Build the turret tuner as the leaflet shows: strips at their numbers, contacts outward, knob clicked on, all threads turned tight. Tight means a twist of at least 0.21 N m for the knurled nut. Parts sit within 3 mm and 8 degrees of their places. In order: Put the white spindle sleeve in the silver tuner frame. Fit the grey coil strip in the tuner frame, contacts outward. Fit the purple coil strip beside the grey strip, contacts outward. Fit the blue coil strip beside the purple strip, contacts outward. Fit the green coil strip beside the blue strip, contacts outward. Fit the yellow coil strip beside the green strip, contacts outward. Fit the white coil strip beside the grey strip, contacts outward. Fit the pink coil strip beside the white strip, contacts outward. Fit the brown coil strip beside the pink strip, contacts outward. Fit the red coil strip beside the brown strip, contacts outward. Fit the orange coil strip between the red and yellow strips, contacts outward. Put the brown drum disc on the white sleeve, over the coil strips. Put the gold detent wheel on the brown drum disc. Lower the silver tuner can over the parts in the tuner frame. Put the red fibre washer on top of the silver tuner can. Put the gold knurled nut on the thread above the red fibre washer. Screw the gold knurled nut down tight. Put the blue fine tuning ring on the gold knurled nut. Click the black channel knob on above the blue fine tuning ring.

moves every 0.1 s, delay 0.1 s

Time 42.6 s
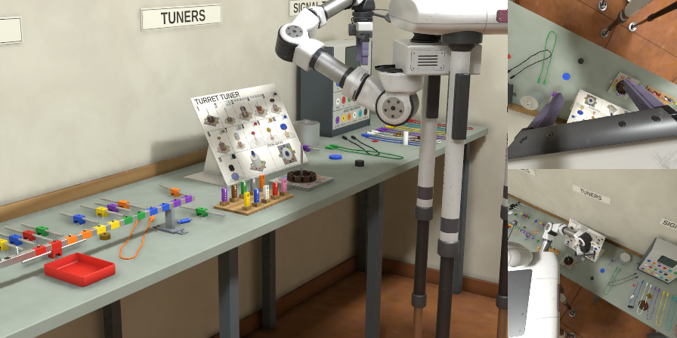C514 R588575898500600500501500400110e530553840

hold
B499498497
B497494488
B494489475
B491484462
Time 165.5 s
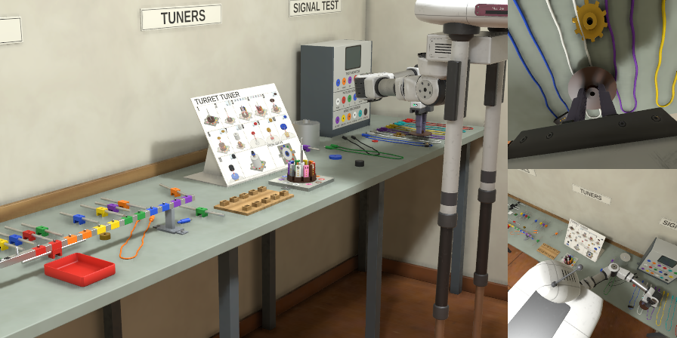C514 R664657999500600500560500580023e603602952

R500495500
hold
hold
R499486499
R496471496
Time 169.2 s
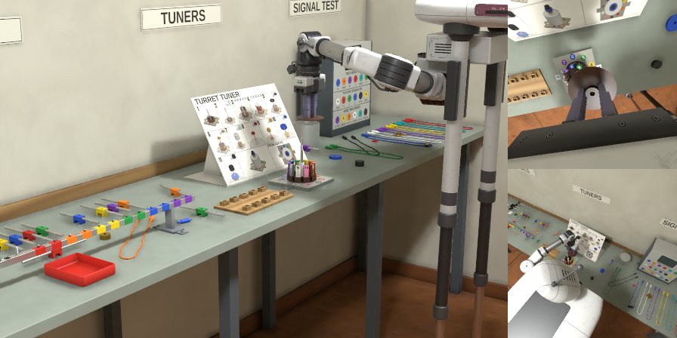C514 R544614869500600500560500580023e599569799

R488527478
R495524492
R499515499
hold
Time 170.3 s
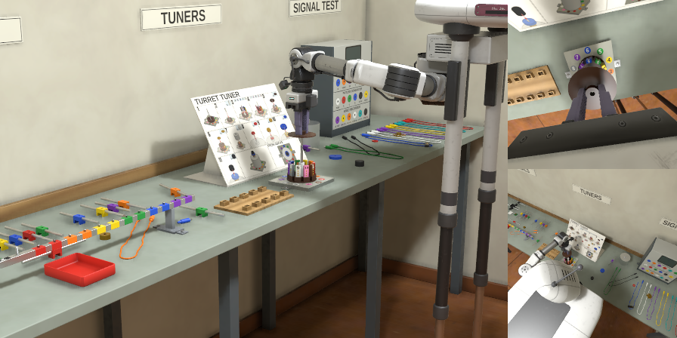C514 R538625858500600500560500580023e602576795

R500508500
R499511500
R500513500
R500513500
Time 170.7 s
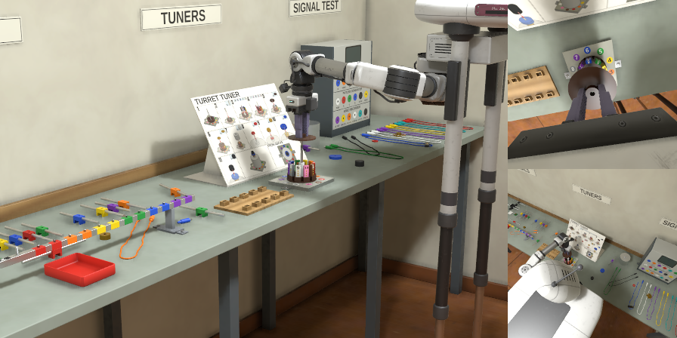C514 R538629858500600500560500580023e602577795

R500512500
R500512500
R500513500
R500513500
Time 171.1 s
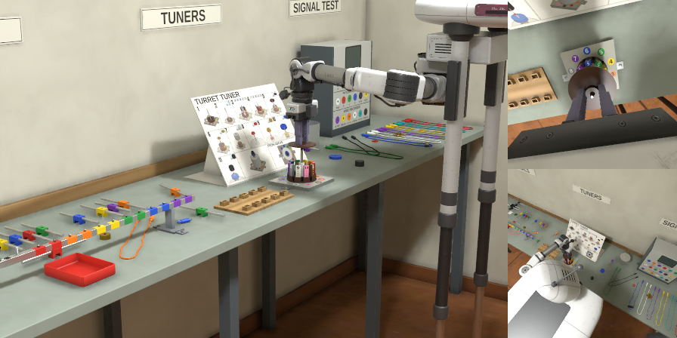C514 R539634858500600500560500580023e602580795

R500513500
R500513500
R500513500
R500512500
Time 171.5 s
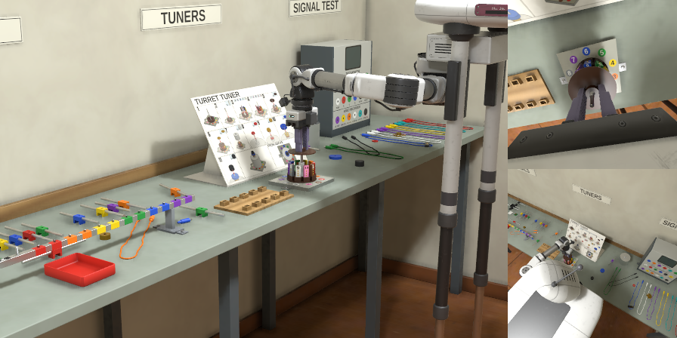C514 R539640858500600500560500580023e602582794

R500512500
R500512500
R500511500
R500509500
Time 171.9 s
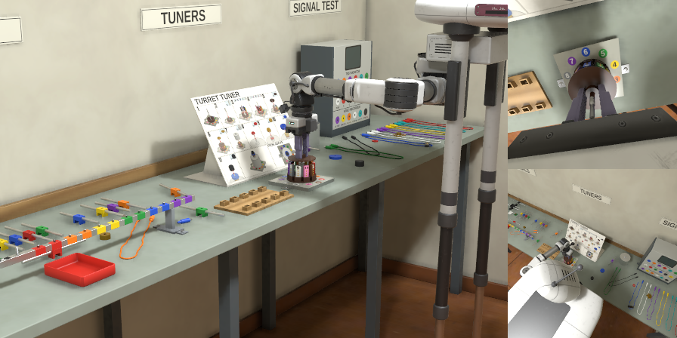C514 R538645858500600500560500580023e602585794

R500505500
hold
hold
R500500500500500500512
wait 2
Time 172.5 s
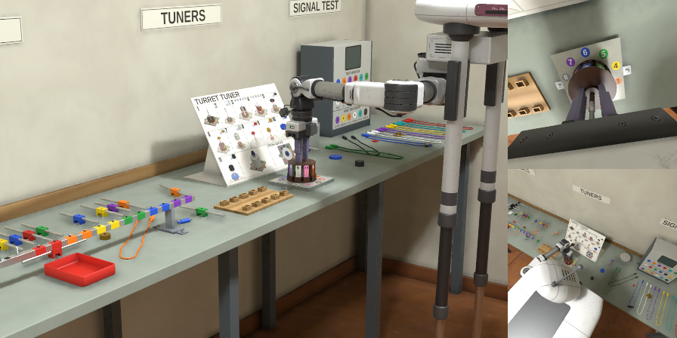C514 R539647858500600500560500580023e602586794

hold
hold
hold
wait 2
R500484500
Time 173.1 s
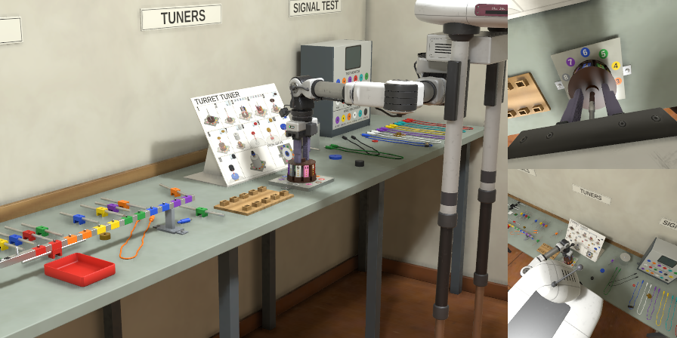C514 R539647858500600500560500580035e602586794

R500467501
R502450503
R504442507
R510443518
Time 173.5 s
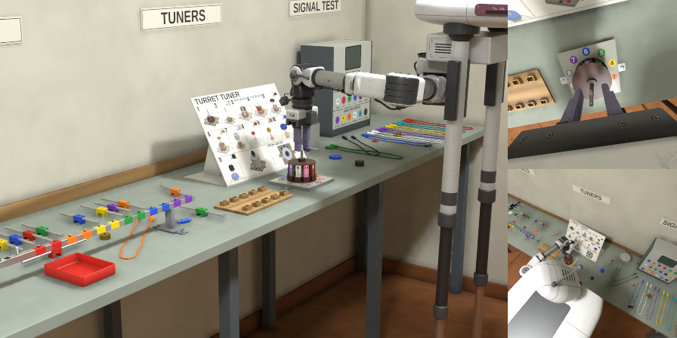C514 R539635859500600500560500580035e602580795

R517451531
R524469545
R528487553
R530501557e474491521
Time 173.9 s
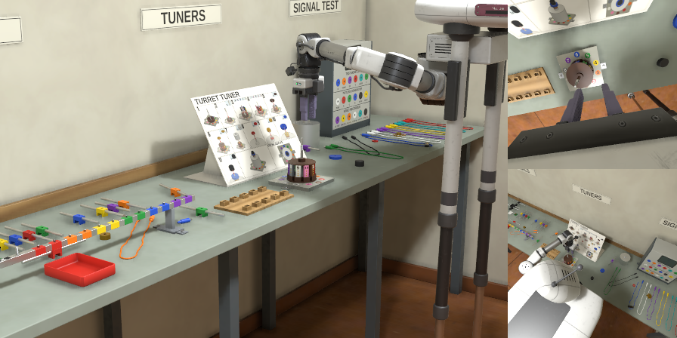C514 R545615871499600500560501580035e599568799

R531508557
R531511558
R532511557501500499503
R532511557
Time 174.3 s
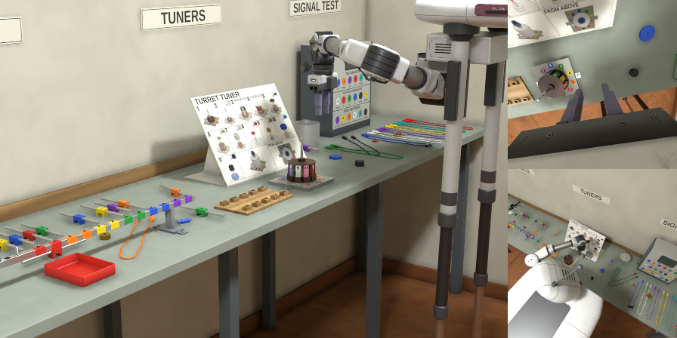C514 R558617895499600500560501580035e588563810

R532511557e462502544
R532511557500500500500e459510550
R532511556e464505555
R532510556
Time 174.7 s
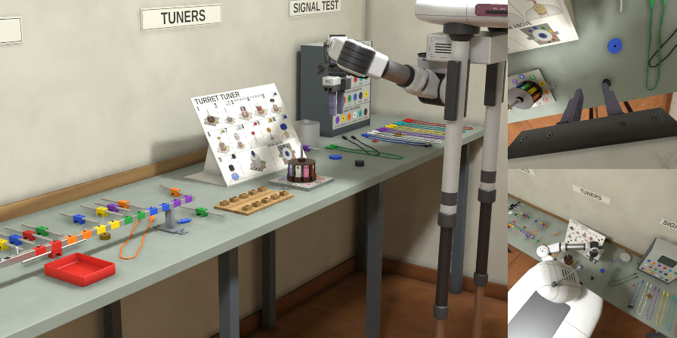C514 R572621919500600500560500580035e572563829

R532509556e477495563
R533510556e476511567
R533511556e481513569
R533511556e490506569
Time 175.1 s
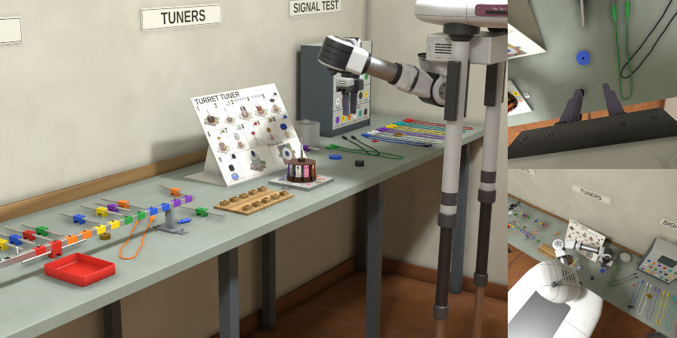C514 R587626942500600499560501580038e562563856

R533510556e498501569
R534509556
R534509556
R534510555
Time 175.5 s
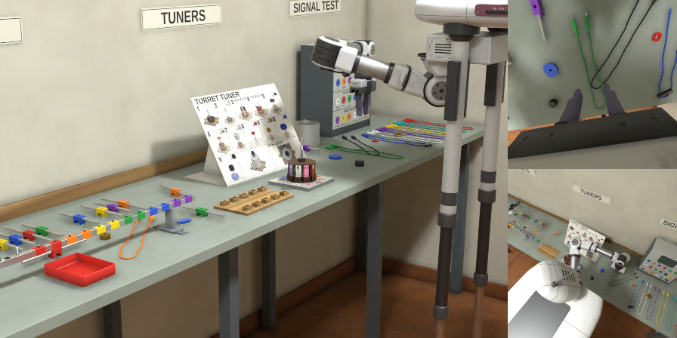C514 R601630966500600499560501580038e560565886

R534510555501500500503
R534510556
R534510556
R534510555
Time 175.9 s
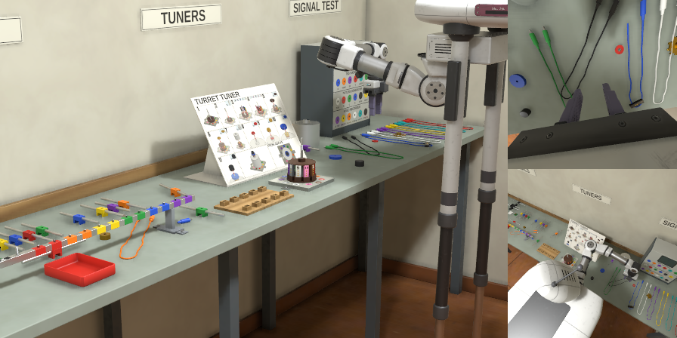C514 R616635989500600499560501580038e569567913

R535510555
R535510555
R535510555
R534511555
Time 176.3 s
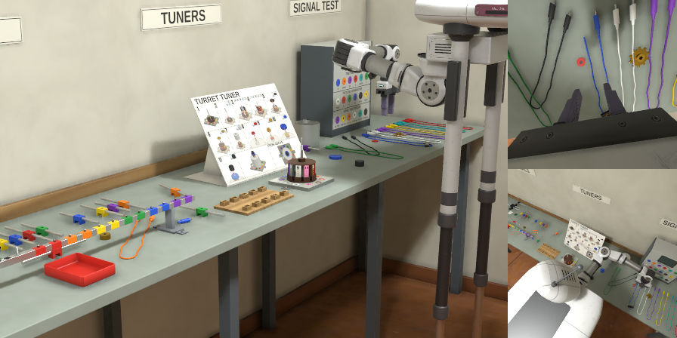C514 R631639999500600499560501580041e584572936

R532514553
R526524542
R518534530
R508534516
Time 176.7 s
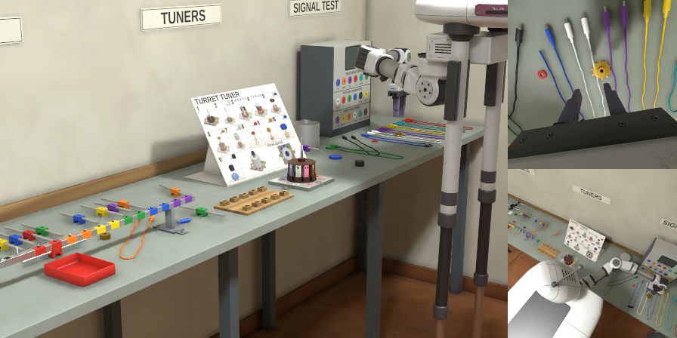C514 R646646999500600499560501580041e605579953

R501527506
R497515501
hold
R499501501
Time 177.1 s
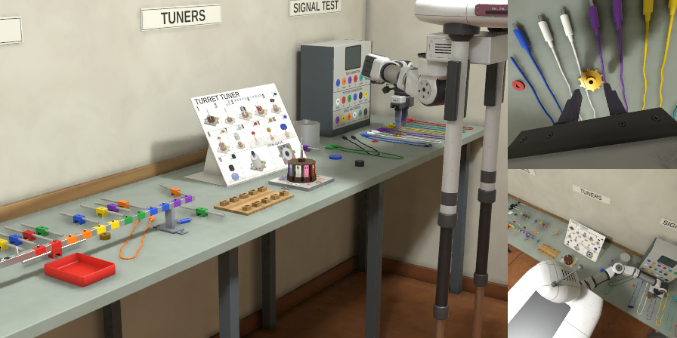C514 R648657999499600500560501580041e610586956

hold
R500500500
hold
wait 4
R497507502500500499490
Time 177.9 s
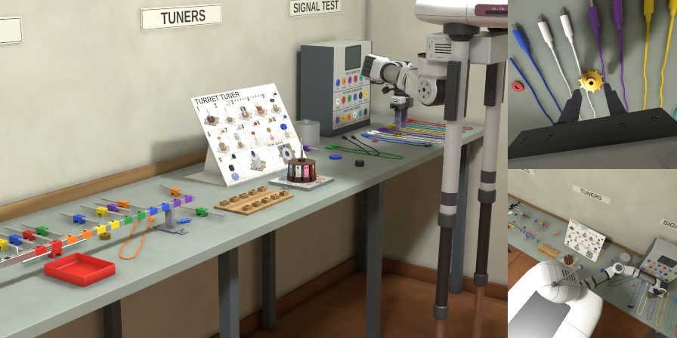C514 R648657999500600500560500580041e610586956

R494514503500500499489
R495517502
R498514501
R500508500
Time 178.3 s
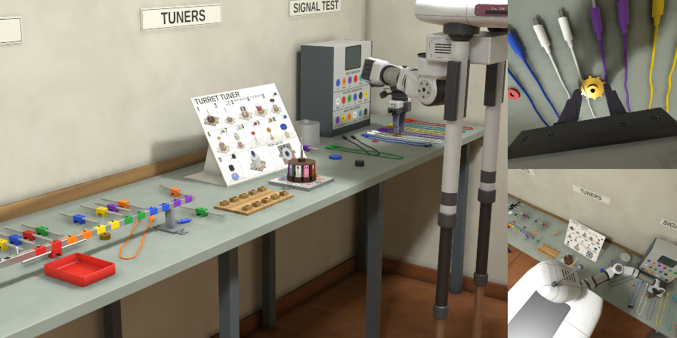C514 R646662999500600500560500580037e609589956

R500503500
hold
R500500500500500500484
hold
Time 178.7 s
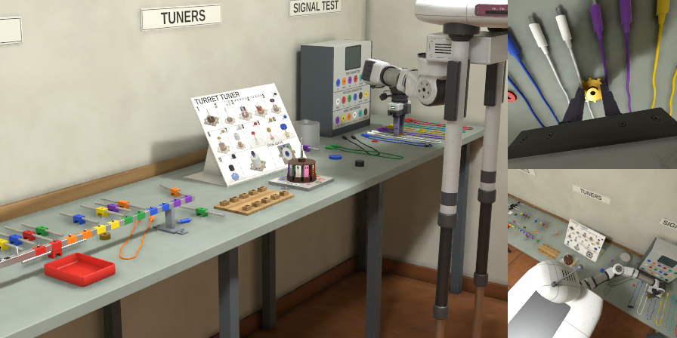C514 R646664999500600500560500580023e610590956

hold
hold
R500500500500500500493
R500500500500500500504
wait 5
R499484499
R497469495
R490459482500501500500
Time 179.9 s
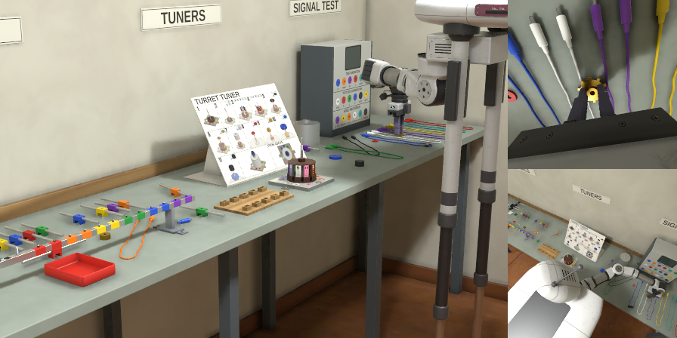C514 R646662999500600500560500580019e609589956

R482460468
R473469456500502500500e453479468
R469481448499502500500e450483460
R467488444499502500500e451485454
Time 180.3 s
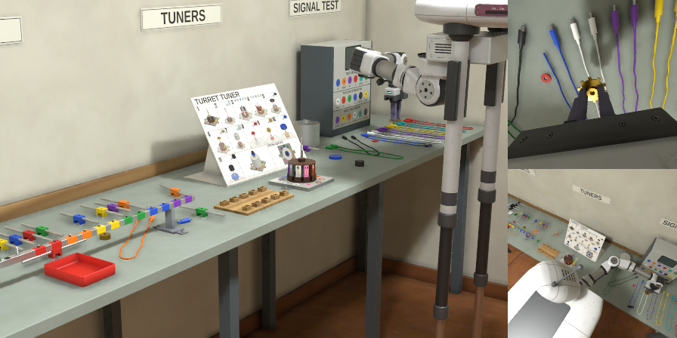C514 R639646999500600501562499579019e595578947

R467489443499503500500
R467490443499503500500
R467489444499502500500
R467489444499502500500
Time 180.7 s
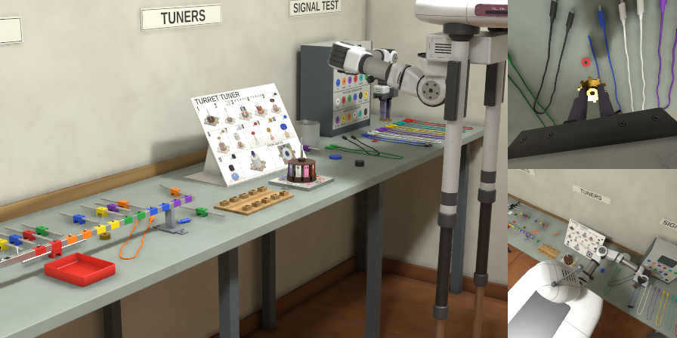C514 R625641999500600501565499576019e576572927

R468489444499503500500
R468490444499503500500
R467489444
R467489444500502500500
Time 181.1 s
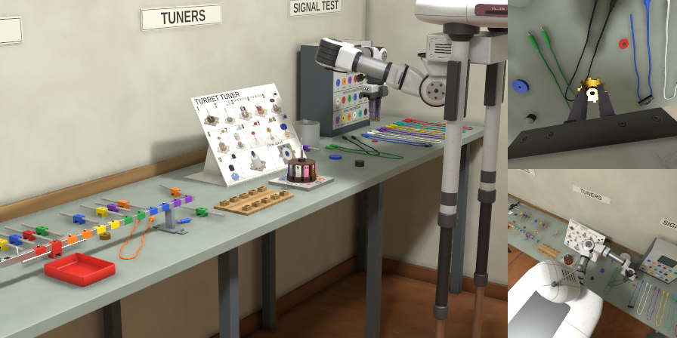C514 R611637979500600500567500574019e564567903

R467489444500503500500e490498431
R467489444499503500500e495501431
R467490444499503500500
R468489444
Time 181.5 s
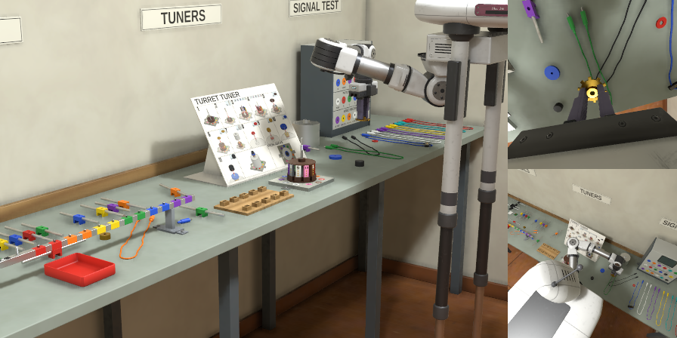C514 R597632956500600501570500572019e559566874

R468489444499502500500
R467489444499503500500
R467489444
R467489444500502500500
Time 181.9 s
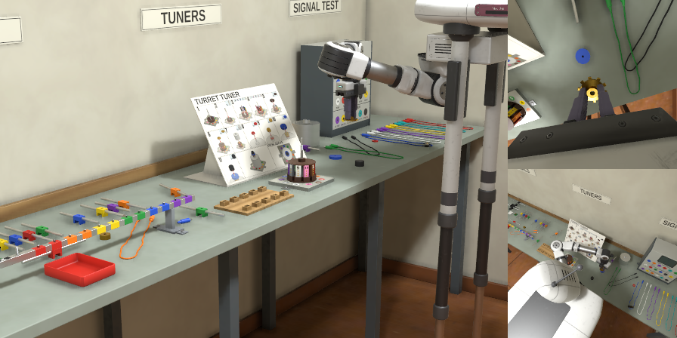C514 R583627933500600500572500569019e564566845

R467489445500503500500
R468489445
R468489445499502500500e532513455
R467489445499503500500
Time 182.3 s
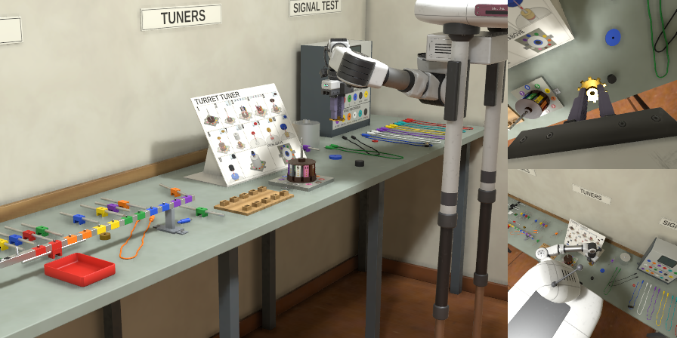C514 R569623910500600501574500567019e576571820

R467489445
R467489445500502500500e535497471
R468489444500502500500e535490476
R468489445500503500500e530493481
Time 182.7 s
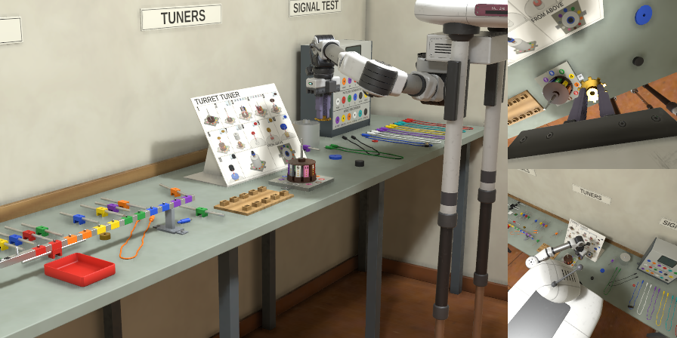C514 R555618886500600500577500564019e590574804

R468492447e527488486
R471505453499502500500e521492489
R477518461499502501500
R487525477
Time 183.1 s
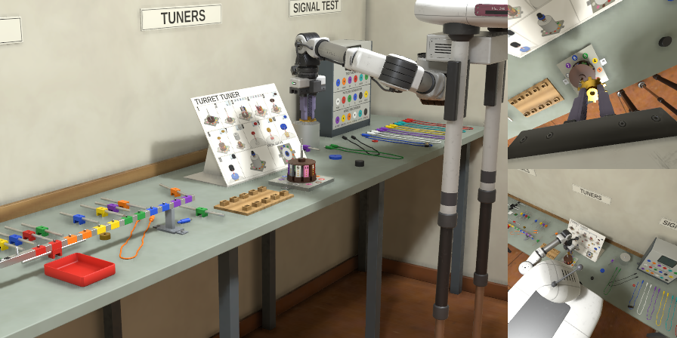C514 R542616864501600500579499562019e601570797

R495524492
R499515500
hold
R500500500
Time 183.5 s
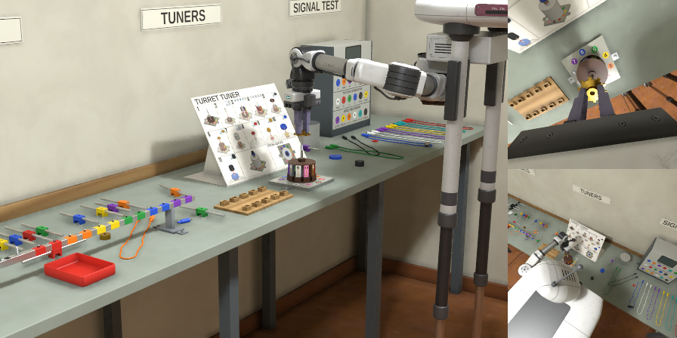C514 R539625858500600500580500561019e602575795

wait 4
R500501500
R499504500
R499508501
R499510501
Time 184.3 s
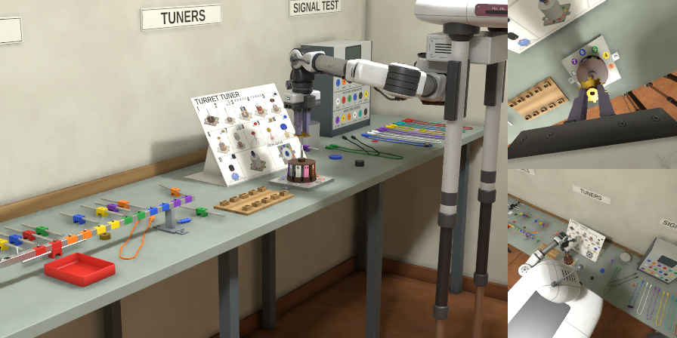C514 R538626858500600500580500561019e602575795

R500512500
R500512500
R500512500
R500512500
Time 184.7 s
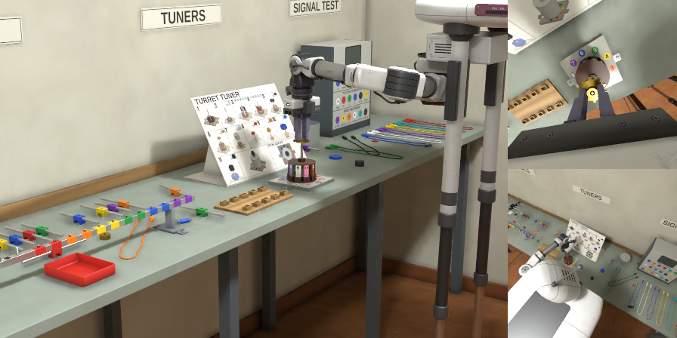C514 R538631858500600500580500561019e602578795

R500513500
R500512500
R500512500
R500512500
